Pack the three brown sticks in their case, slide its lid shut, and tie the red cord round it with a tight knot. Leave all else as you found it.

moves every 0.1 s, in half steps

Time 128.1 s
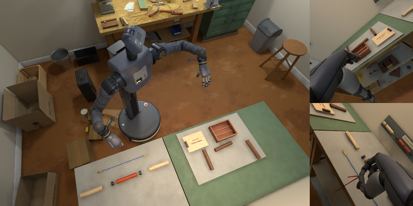C560 R441796334511599494578488439000t517541607i519551608m506545563r490543556l478542551e384801404 L590768450501599486473514595096t515512623i521394624m504394625r487393622l472396602e562761547

R597464481494492490500e534506431 L472532437488534498500
R597464481492490488500e540502431 L472532437488534496500
R597464481492490488500e544500430 L472534437490534496500
R597464481494492490500e548498432 L472534437490534496500
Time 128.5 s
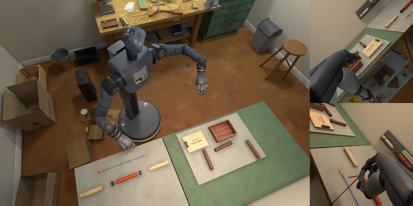C560 R463789330518598490581479445000t517541607i519551608m506545563r490543556l478542551e392801388 L584775436499598478499522598096t515512623i521394624m504394625r487393622l472396602e565766540

R597464481494492490500e554494434 L474530441490532498500
R597460483494490488500 L485518463494520498500
R593456483492490488500 L494506488
R589450483492492488500
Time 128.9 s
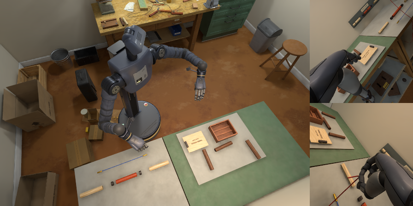C560 R484780325526596487583471452000t517541607i519551608m506545563r490543556l478542551e404799374 L581779429497597475511525596096t515512623i521394624m504394625r487393622l472396602e567772533

R588442485492492486500
R582434485492492486500
R574426485494492486500e572474451
R562416488494492486500e570468453
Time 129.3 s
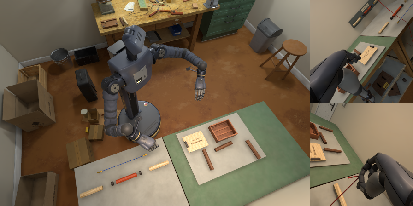C560 R501764322536592483582460459000t517541607i519551608m506545563r490543556l478542551e419794361 L581779430497597475511525596096t515512623i521394624m504394625r487393622l472396602e566772533

R552410490492494486500e562462454
R538404493492496486500e554456456
R526398495494496486500e551450458 L500498500
R514394498494496488500e545446458
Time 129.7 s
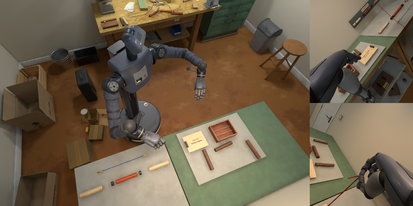C560 R509743320545587480579451464000t517541607i519551608m506545563r490543556l478542551e431784351 L581779430497597475511525596096t515512623i521394624m504394625r487393622l472396602e567772533

R506394500494498488500
R494394500494498488500
R486394500496498488500
R480394503496500490500
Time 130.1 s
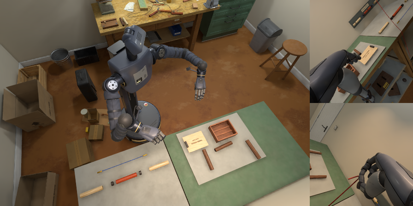C560 R508719320552582477575443467000t517541607i519551608m506545563r490543556l478542551e438770343 L581779430497597475511525596096t515512623i521394624m504394625r487393622l472396602e567772533

R478394505496500490500
R478396505496500490500
R478396505496500490500e523426479
R478394505496500490500
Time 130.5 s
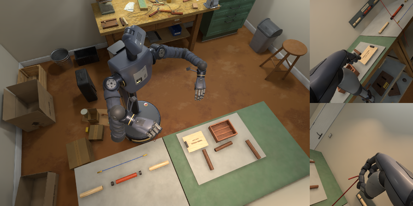C560 R504696321558577474571437469000t517541607i519551608m506545563r490543556l478542551e443754337 L581779430497597475511525596096t515512623i521394624m504394625r487393622l472396602e567772533

R478394505496500490500
R476396503496500490500
R476396505496500488500
R478396505496500488500
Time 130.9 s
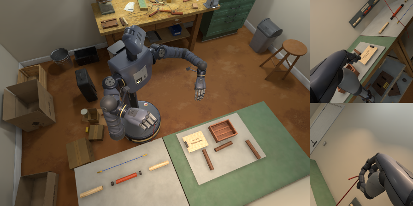C560 R499673322564572472566431471000t517541607i519551608m506545563r490543556l478542551e445736334 L581779430497597475511525596096t515512623i521394624m504394625r487393622l472396602e567772533

R478396505496500490500
R478396505496500490500
R478396505496500490500
R478396505496502490500
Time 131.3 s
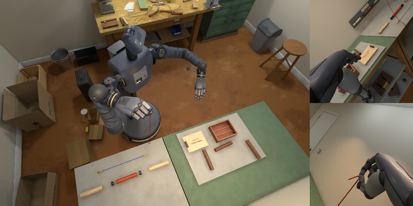C560 R495653322568568471562426473000t517541607i519551608m506545563r490543556l478542551e446717336 L581779430497597475511525596096t515512623i521394624m504394625r487393622l472396602e567772533

R478396505494502488500
R478394505494500488500
R478394503496500490500
R476396503496500490500
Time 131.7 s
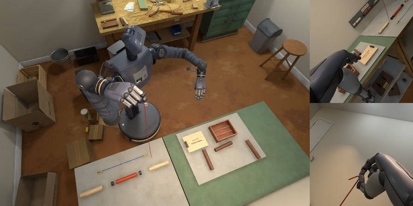C560 R490627323573561468556421476000t517541607i519551608m506545563r490543556l478542551e445698342 L581779430497597475511525596096t515512623i521394624m504394625r487393622l472396602e567772533

R478404505496500490500
R486440504498502492500
R496480500498502496500
R502500496
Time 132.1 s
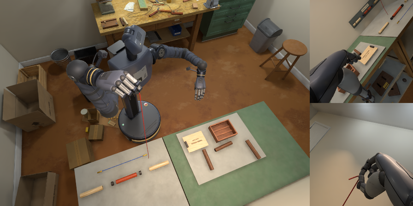C560 R487616324575557467553418477000t517541607i519551608m506545563r490543556l478542551e443687347 L581779430497597475511526596096t515512623i521394624m504394625r487393622l472396602e567772533

hold
hold
hold
R498498504 L500500504
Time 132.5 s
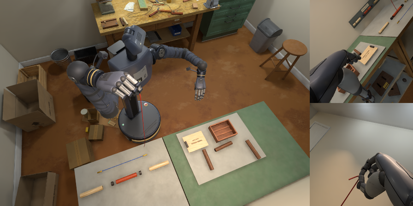C560 R488616324575557467552418477000t517541607i519551608m506545563r490543556l478542551e443687347 L581779430497597475511526596096t515512623i521394624m504394625r487393622l472396602e567772533

L500500504
hold
R500500500
hold
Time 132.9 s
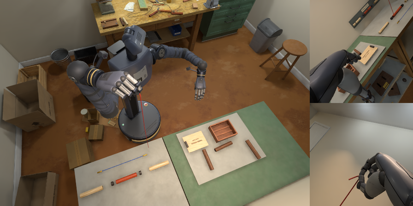C560 R488616324575557467552418477000t517541607i519551608m506545563r490543556l478542551e443687347 L581779430497597475511526596096t515512623i521394624m504394625r487393622l472396602e566772533

hold
hold
B500500504
B500500514
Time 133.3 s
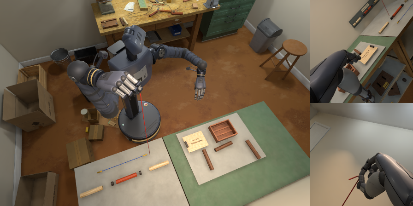C560 R488616324575557467552418477000t517541607i519551608m506545563r490543556l478542551e443687347 L581779430497597475511525596096t515512623i521394624m504394625r487393622l472396602e566772534

B500500527
B500500540
R506500504 L502500504 B500500550
L502500504 B500500559
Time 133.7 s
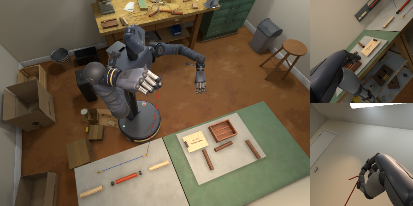C560 R504616328578557475554418483000t517541607i519551608m506545563r490543556l478542551e457687347 L585779445500597475500525597096t515512623i521394624m504394625r487393622l472396602e558772546

B500500566
R500498502 L500500502 B500500572
B500500576
B500500577
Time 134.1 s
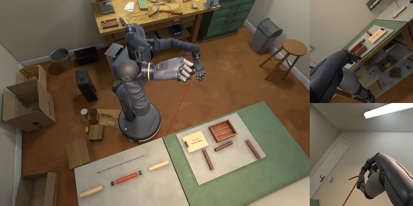C560 R536616345582557495557418497000t517541607i519551608m506545563r490543556l478542551e482687351 L586779478506597475477526594096t515512623i521394624m504394625r487393622l472396602e539771567

R500500502 B500500575
B500500572
B500500567
B500500560
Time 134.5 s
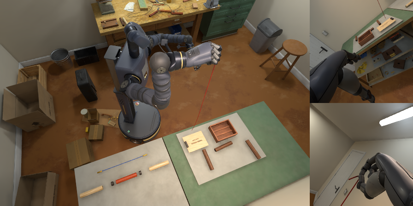C560 R560616366581557513556418509000t517541607i519551608m506545563r490543556l478542551e507687360 L581779506511597477457526587096t515512623i521394624m504394625r487393622l472396602e515771583

B500500551
R496500498 B500500541
B500500529
R498500496 L500500496 B500500517
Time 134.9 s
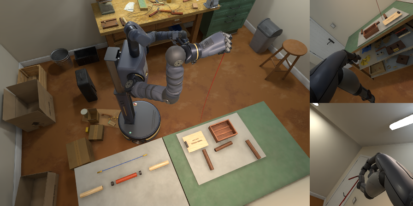C560 R571616379579557522555418515000t517541607i519551608m506545563r490543556l478542551e521687368 L576779520514597478448526581096t515512623i521394624m504394625r487393622l472396602e500771590

R498500494 L500500494 B501500506
B507500500
B517500498
B527500499
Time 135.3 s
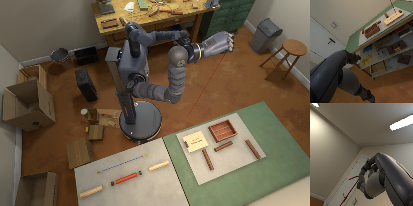C560 R574616378580557522554418515000t517541607i519551608m506545563r490543556l478542551e525687368 L580778519515597479448526581096t515512623i521394624m504394625r487393622l472396602e502772590

B537500499
B545500499
B552500499
B558500500
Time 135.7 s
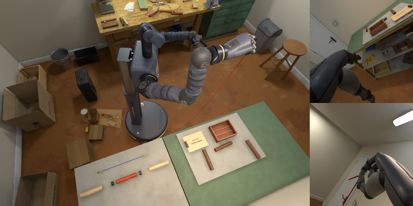C560 R596616376579557522555418515000t517541607i519551608m506545563r490543556l478542551e544687366 L601779518514597479448526581096t515512623i521394624m504394625r487393622l472396602e521772589

R500500498 B563500500
B566500499
B568500499
L502500500 B568500499
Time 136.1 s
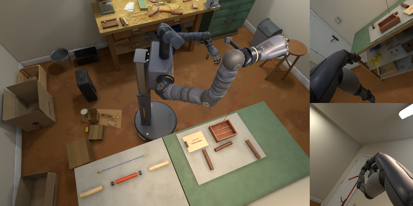C560 R625616374579557522555418515000t517541607i519551608m506545563r490543556l478542551e572687364 L630779515514597479448525581096t515512623i521394624m504394625r487393622l472396602e550772586

B567500499
B564500499
B560500499
B555500499
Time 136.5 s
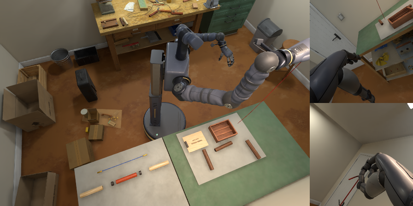C560 R652616371579557521555418515000t517541607i519551608m506545563r490543556l478542551e600687362 L658779513514597479448525582096t515512623i521394624m504394625r487393622l472396602e578772584

B548500499
B540500500
B532500500
B522500500
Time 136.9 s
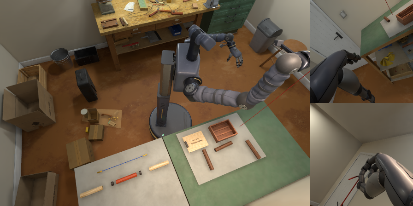C560 R669616370579557521555418515000t517541607i519551608m506545563r490543556l478542551e618687360 L675779511513597479448525582096t515512623i521394624m504394625r487393622l472396602e597772582

B512500500
B504500498
B500500492
B499500483
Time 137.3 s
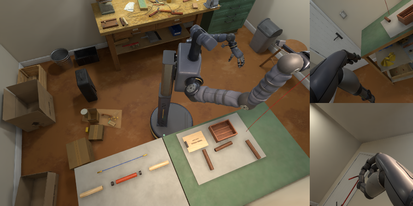C560 R669616369579557521555418515000t517541607i519551608m506545563r490543556l478542551e620687359 L677779510514597478449526582096t515512623i521394624m504394625r487393622l472396602e601772582

B500500472
B500500463
R502502494 L504500496 B500500454
L500500496500502500500 B500500447
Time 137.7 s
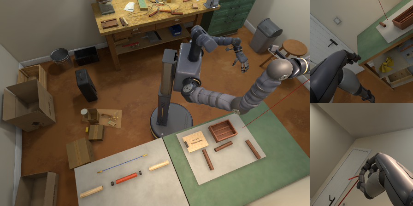C560 R657616354581557510557418508000t517541607i519551608m506545563r490543556l478542551e609687353 L682779494511597477460526588096t515512623i521394624m504394625r487393622l472396602e613772576

B500500440
B500500434
R498500498 B500500428
B500500424
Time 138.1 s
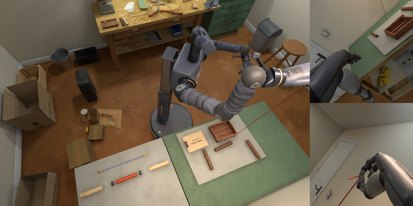C560 R633616335582557493557418496000t517541607i519551608m506545563r490543556l478542551e586687344 L686779466505597475479526594096t515512623i521394624m504394625r487393622l472396602e635772561

L500498498 B500500422
B500500420
B500500419
B500500420
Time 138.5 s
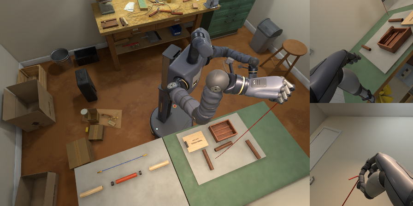C560 R604616321579557476555418484000t517541607i519551608m506545563r490543556l478542551e557687339 L684779438500597474500526597096t515512623i521394624m504394625r487393622l472396602e657772538

B500500422
B500500424
B500500429
B500500434
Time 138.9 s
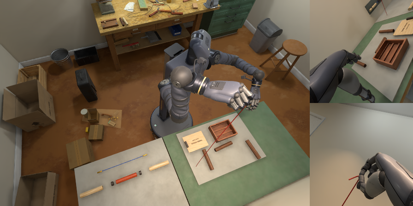C560 R567616312570557457549418471000t517541607i519551608m506545563r490543556l478542551e530687341 L675779405494597475524525594096t515512623i521394624m504394625r487393622l472396602e673772512

B500500441
B500500448
R502498502 L502500502 B500500456
B500500465
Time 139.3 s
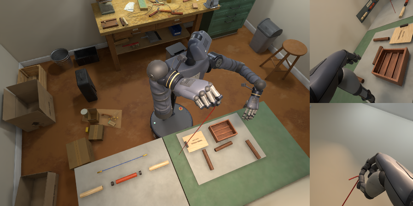C560 R545616312563557447544418463000t517541607i519551608m506545563r490543556l478542551e511687346 L665778387490597477538525589096t515512623i521394624m504394625r487393622l472396602e680772492

R504500502 B500500474
L502500502 B500500483
R504500500 L502500504
hold
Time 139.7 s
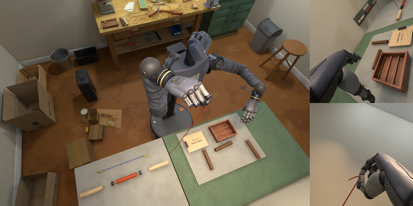C560 R539616312561557444542418462000t517541607i519551608m506545563r490543556l478542551e505687349 L662778383489597477542526587096t515512623i521394624m504394625r487393622l472396602e681772485

hold
hold
hold
hold
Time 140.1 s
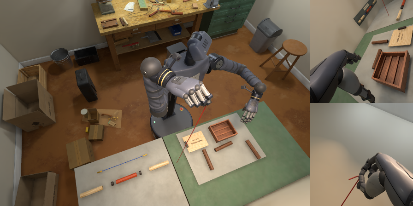C560 R540616312561557445542418462000t517541607i519551608m506545563r490543556l478542551e505687349 L662778383489597477542526587096t515512623i521394624m504394625r487393622l472396602e681772486

hold
hold
hold
hold
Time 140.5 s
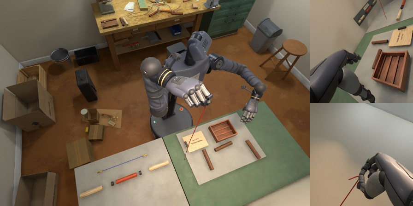C560 R540616312561557445542418462000t517541607i519551608m506545563r490543556l478542551e505687349 L662779383489597477542526587096t515512623i521394624m504394625r487393622l472396602e681772486

hold
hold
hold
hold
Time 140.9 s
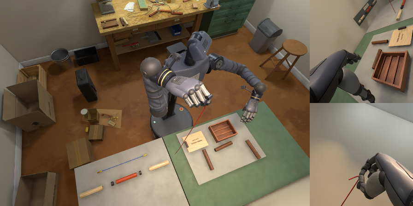C560 R540616312561557445542418462000t517541607i519551608m506545563r490543556l478542551e505687349 L662779383489597477542526587096t515512623i521394624m504394625r487393622l472396602e681772486

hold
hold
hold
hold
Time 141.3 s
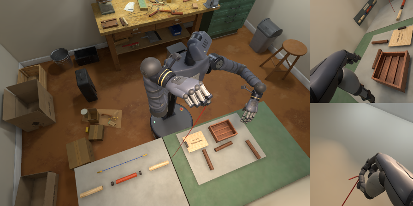C560 R540616312561557445542418462000t517541607i519551608m506545563r490543556l478542551e505687349 L662779383489597477542526587096t515512623i521394624m504394625r487393622l472396602e681772486

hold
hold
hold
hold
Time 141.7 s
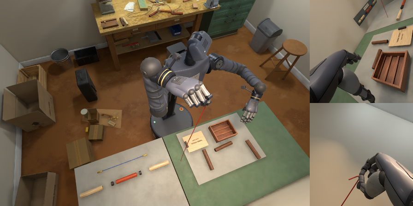C560 R540616312561557445542418462000t517541607i519551608m506545563r490543556l478542551e505687349 L662779383489597477542526587096t515512623i521394624m504394625r487393622l472396602e681772486

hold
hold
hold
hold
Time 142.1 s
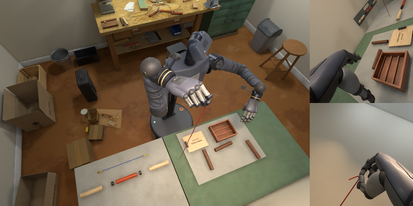C560 R540616312561557445542418462000t517541607i519551608m506545563r490543556l478542551e505687349 L662779383489597477542526587096t515512623i521394624m504394625r487393622l472396602e681772486

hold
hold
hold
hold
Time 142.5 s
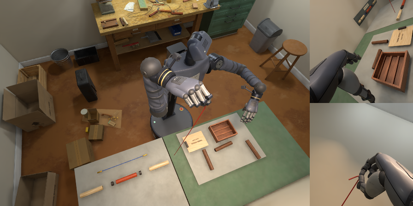C560 R540616312561557445542418462000t517541607i519551608m506545563r490543556l478542551e505687349 L662779383489597477542526587096t515512623i521394624m504394625r487393622l472396602e681772486

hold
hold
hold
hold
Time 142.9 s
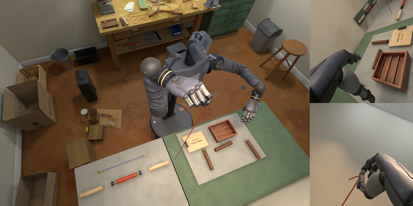C560 R540616312561557445542418462000t517541607i519551608m506545563r490543556l478542551e505687349 L662779383489597477542526587096t515512623i521394624m504394625r487393622l472396602e681772486

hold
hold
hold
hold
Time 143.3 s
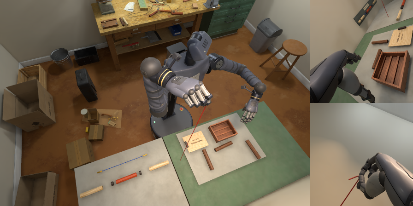C560 R540616312561557445542418462000t517541607i519551608m506545563r490543556l478542551e505687349 L662779383489597477542526587096t515512623i521394624m504394625r487393622l472396602e681772486

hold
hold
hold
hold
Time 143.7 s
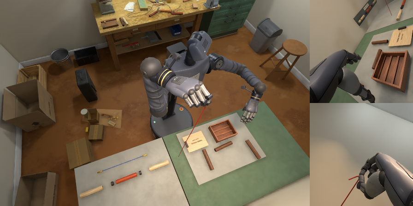C560 R540616312561557445542418462000t517541607i519551608m506545563r490543556l478542551e505687349 L662779383489597477542526587096t515512623i521394624m504394625r487393622l472396602e681772486

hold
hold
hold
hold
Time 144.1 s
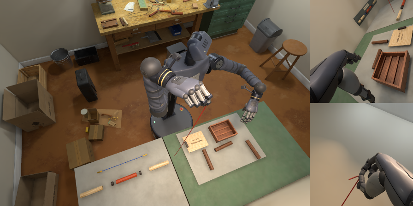C560 R540616312561557445542418462000t517541607i519551608m506545563r490543556l478542551e505687349 L662779383489597477542526587096t515512623i521394624m504394625r487393622l472396602e681772486

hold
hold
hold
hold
